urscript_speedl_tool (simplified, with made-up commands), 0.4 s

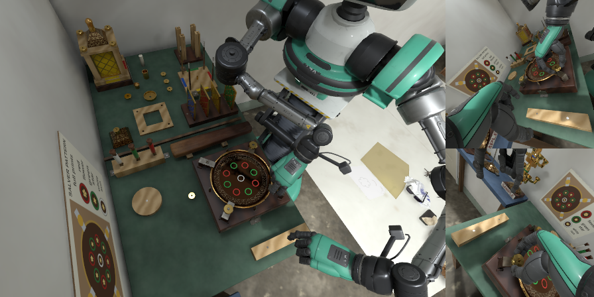R 241 687 260, 0 100 1, -74 1 -68, 21, tips 15 26 124, 24 61 125, 7 64 125, -10 43 56, -22 42 51. L 263 627 74, -16 98 9, 84 18 -51, 48, tips 15 -4 125, 15 -89 125, 6 -44 74, -9 -40 66, -21 -39 59. Base. Camera 805, 7 86 50, 100 -8 0

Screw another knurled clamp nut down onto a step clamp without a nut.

right: speedl(in_tool([0.000, 0.000, 0.008, 0.00, 0.00, 0.00]), a=5)
right: rq_move(239)
right: set_thumb([0.000, 0.000, 0.000])
right: set_index([0.000, 0.000, 0.000])
right: set_middle([0.000, 0.000, 0.000])
right: set_ring([0.000, 0.000, 0.000])
right: set_little([0.000, 0.000, 0.000])
left: speedl(in_tool([0.000, 0.000, 0.000, 0.00, 0.00, 0.00]), a=5)
left: rq_move(130)
left: set_thumb([0.000, 0.000, 0.000])
left: set_index([0.000, 0.000, 0.000])
left: set_middle([0.000, 0.000, 0.000])
left: set_ring([0.000, 0.000, 0.000])
left: set_little([0.000, 0.000, 0.000])
set_base([0.000, 0.000, 0.000])
